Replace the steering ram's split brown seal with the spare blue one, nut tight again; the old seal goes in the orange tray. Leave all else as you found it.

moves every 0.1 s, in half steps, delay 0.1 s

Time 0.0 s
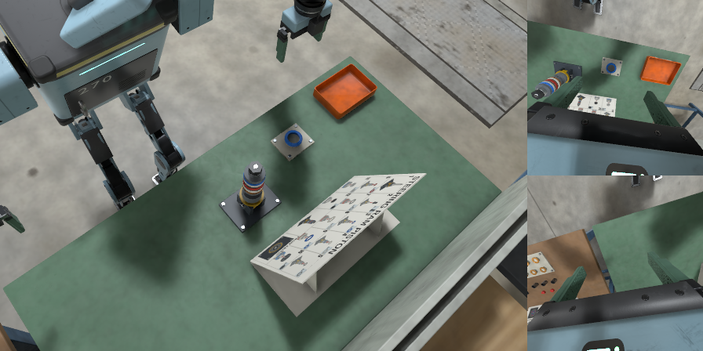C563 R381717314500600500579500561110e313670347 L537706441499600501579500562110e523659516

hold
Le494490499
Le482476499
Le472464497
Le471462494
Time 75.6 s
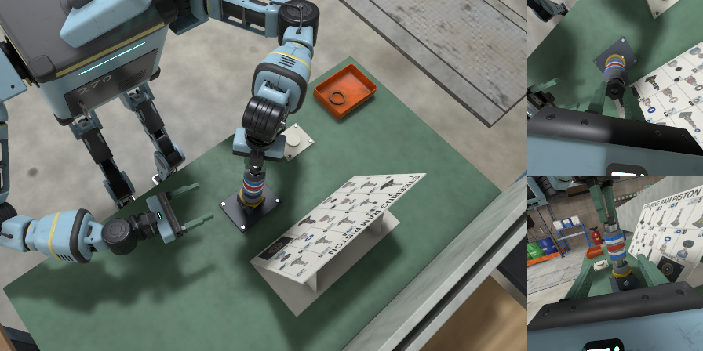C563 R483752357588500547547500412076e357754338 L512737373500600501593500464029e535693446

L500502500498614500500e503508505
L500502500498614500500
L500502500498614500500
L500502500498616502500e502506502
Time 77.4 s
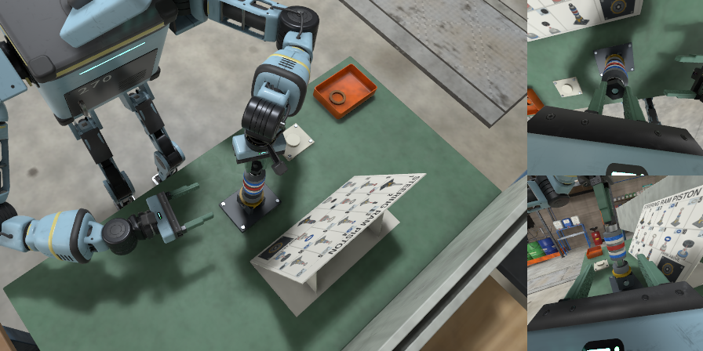C563 R483752358588500547547500412076e357754338 L512737373501600501404501473029e535696445

L500500502500500500512
hold
L500500500
hold
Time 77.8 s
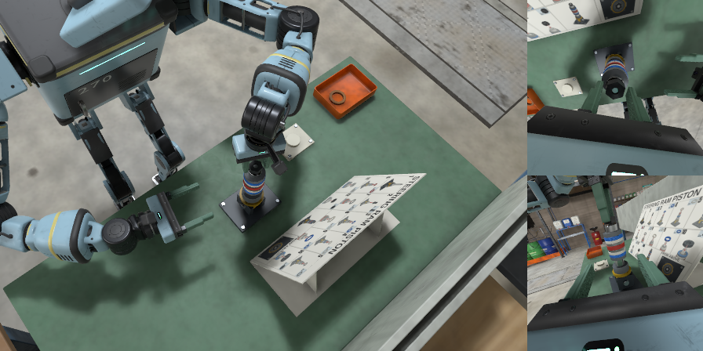C563 R483752358588500547547500412076e357754338 L512737373501600501404501473041e535696445

L500500498500496500500
L500500500500464502500
L500502500500424502500
L500502500500400500500e500476508
L500500500500390500500
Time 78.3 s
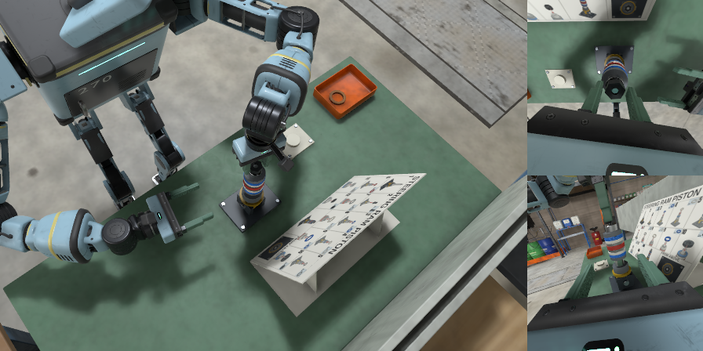C563 R483752358588500547547500412076e357754338 L512737373500600500420500440041e535695446

L500498500500384500500e499480504
L500502502502380502500
L500498500502380502500e500490502
L500500500502380502500
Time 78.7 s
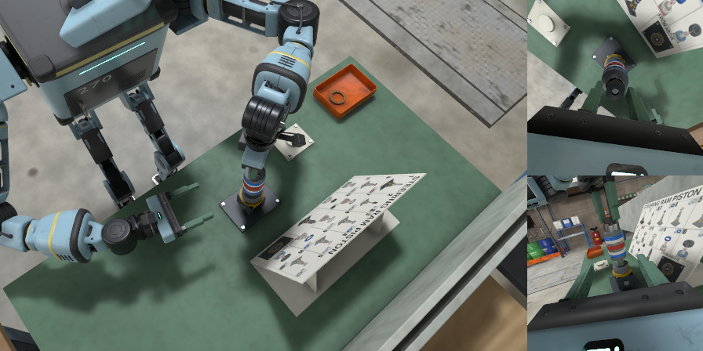C563 R483752357588500547547500412076e357754338 L512737373500600500493500400041e535692447

L500500500502380500500e498490500
L500500500502378500500
L500500500502378500500e498490500
L500502500502378502500
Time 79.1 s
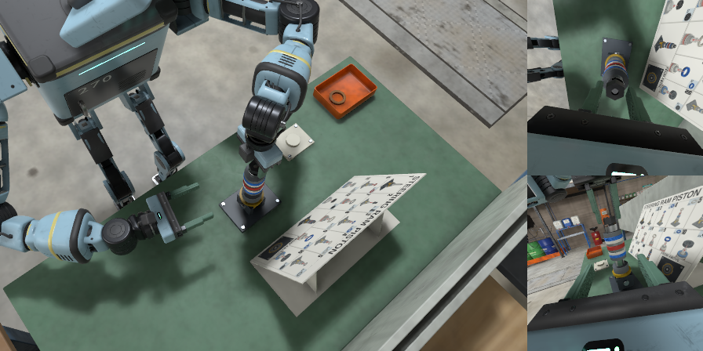C563 R483752357588500547547500412076e357754338 L512737373500600500574500433041e535690447

L500498500500380500500e499488504
L500500500500380500500
L498500500502378502500e498490500
L500502500502380502500
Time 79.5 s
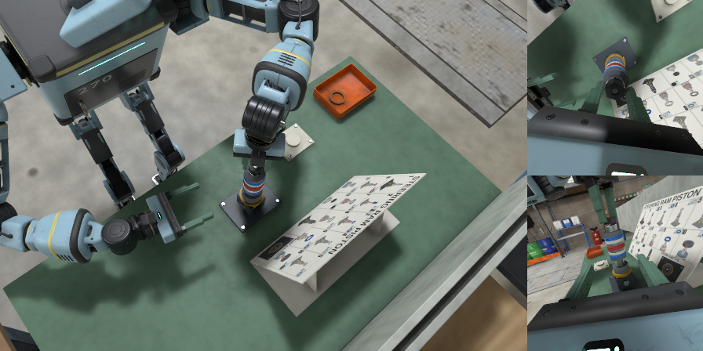C563 R483752358588500547547500412076e357754338 L512737373500600500599500515041e534688447

L500498500502380500500e498488502
L500498500502380500500
L500500500500378502500e498484502
L500502500500380502500
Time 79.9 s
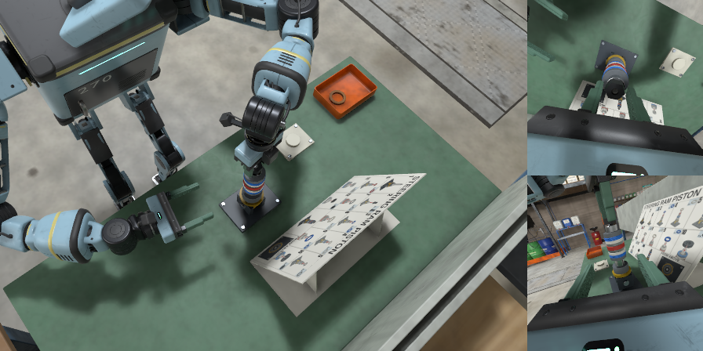C563 R483752357588500547547500412076e357754338 L512737373500600501549500587041e534685447

L500498500502380500500
L500498500502380500500e496486499
L500500500500386502500
L500500500500394502500e499488504
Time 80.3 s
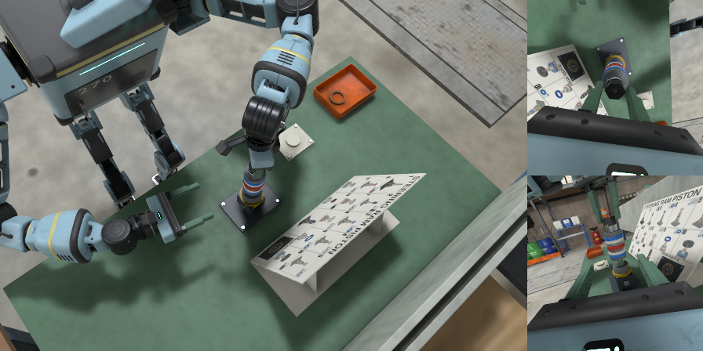C563 R483752357588500547547500412076e357754338 L512737373500600500464500593041e533683448

L500500500502426500500
L500500498500468500500
hold
hold
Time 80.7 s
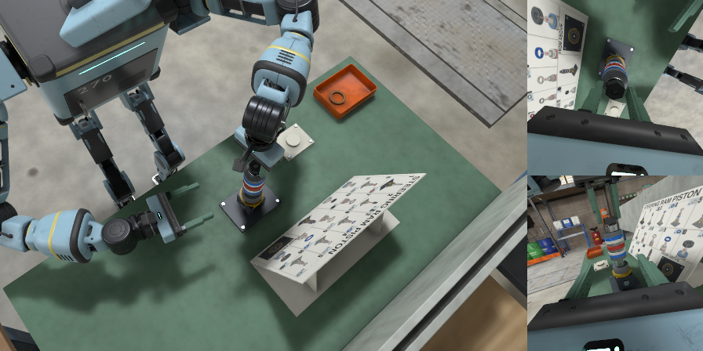C563 R483752357588500547547500412076e357754338 L512737373500600500428500569041e533682448

L500500502500500500460
hold
hold
hold
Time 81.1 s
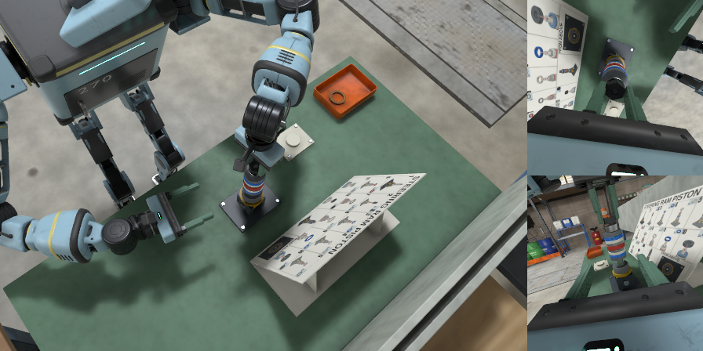C563 R483752357588500547547500412076e357754338 L512737373500600500428500569030e533682448

L498500500500502500500
L498500500500532500500
L500500500500572500500e500504498
L500500500498600500500
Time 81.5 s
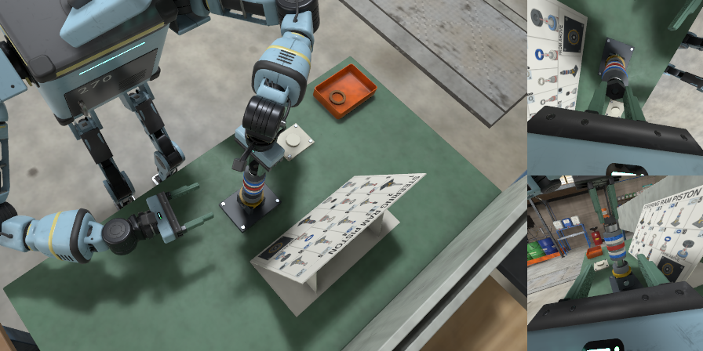C563 R483752358588500547547500412076e357754338 L512737373500600500440500580029e533683448

L500500500498614498500
L500500500498620498500e502512498
L500500500498622500500
L500500500496620499500
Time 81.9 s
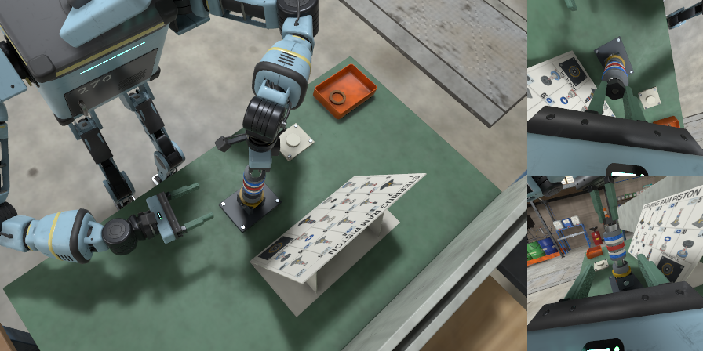C563 R483752357588500547547500412076e357754339 L512737373500600501520499598029e534685447

L500500500496620499500e504508503
L500500500496620499500
L500500500496620499500
L500500500496622499500e504510503
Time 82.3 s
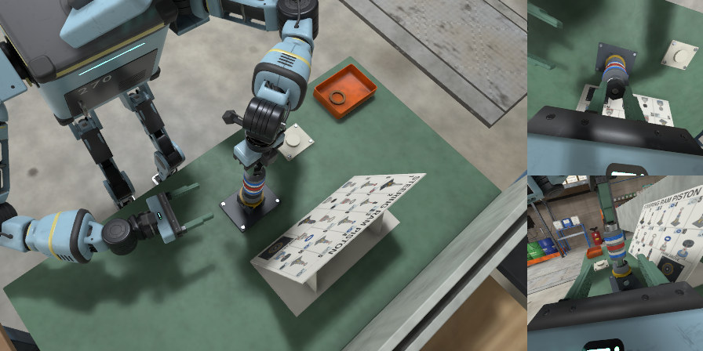C563 R483752357588500547547500412076e357754338 L512737373500600501589499546029e534688447

L500500500496620499500
L500500500496620499500
L500500500498622500500e502508500
L500500500498620500500
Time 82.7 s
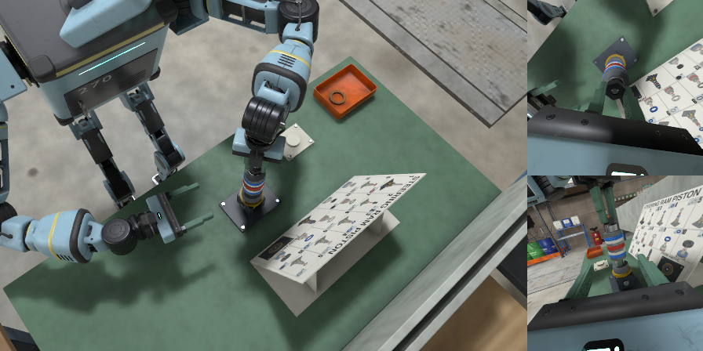C563 R483752357588500547547500412076e357754338 L512737373500600501591500459029e535690447

L500500500498620500500
L500500500498622500500e502504502
L500500500498622500500
L500500500498620500500
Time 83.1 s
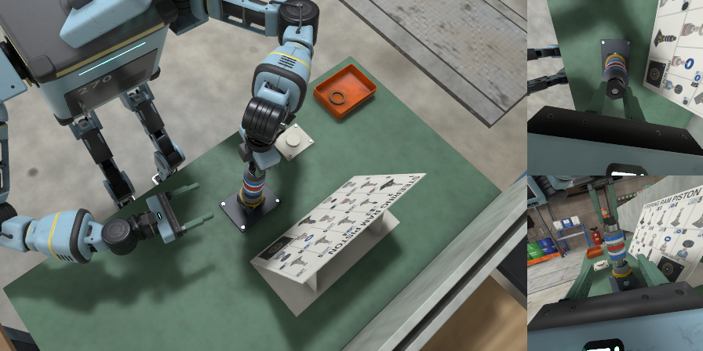C563 R483752357588500547547500412076e357754338 L512737373500600501525501403029e535691446

L500500500496620501500e504510503
L500500500496618501500
L500500500496618499500
L500500500496614499500e502504502
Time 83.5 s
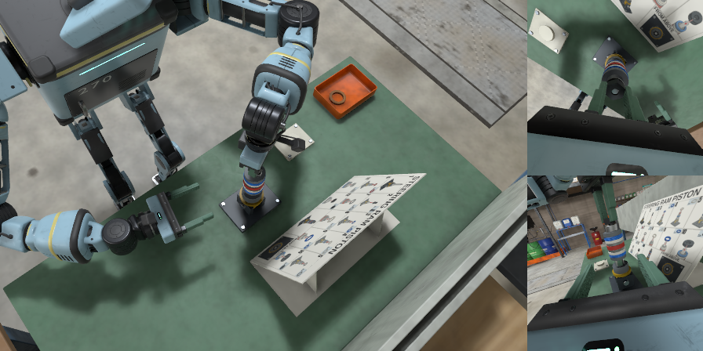C563 R483752357588500547547500412076e357754338 L512737373500600501441501419029e535694446

L500500500498606502500
L500500500498576502500
L500500500498536502500
hold
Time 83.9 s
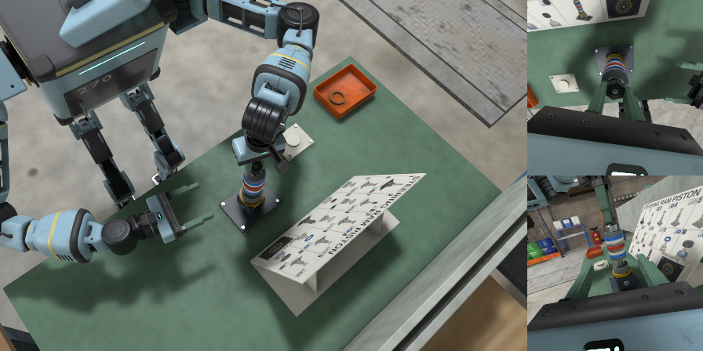C563 R483752357588500547547500412076e357754338 L512737373500600501404501471029e535694446

hold
L500500500498498502512
hold
hold
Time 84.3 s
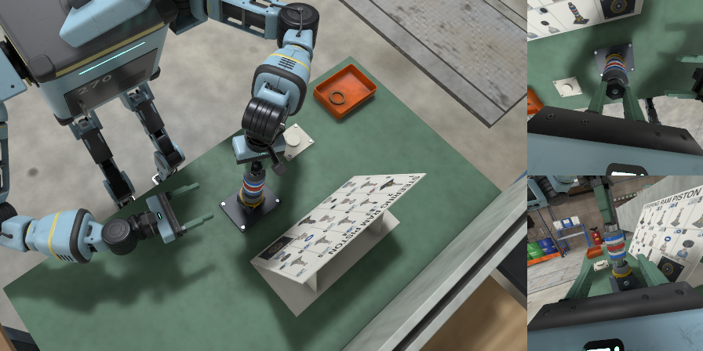C563 R483752357588500547547500412076e357754338 L512737373500600501404500472040e535694446

hold
hold
L500500500500474500500
L500500500500434500500e500490502
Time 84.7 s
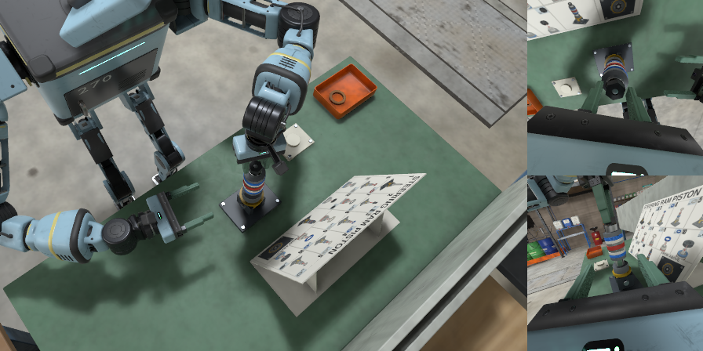C563 R483752358588500547547500412076e357754338 L512737373500600500405500470041e535695446

L500500500502404500500
L500498500502390500500
L498500500502386502500
L500500500500382502500e500492500
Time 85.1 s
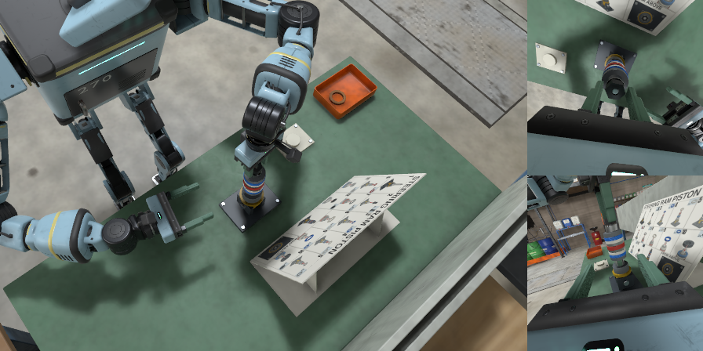C563 R483752357588500547547500412076e357754339 L512737373500600500448500415041e535693446

L500500500502380500500
L500500500502378500500e498488500
L500498500502380500500
L500500500502380500500
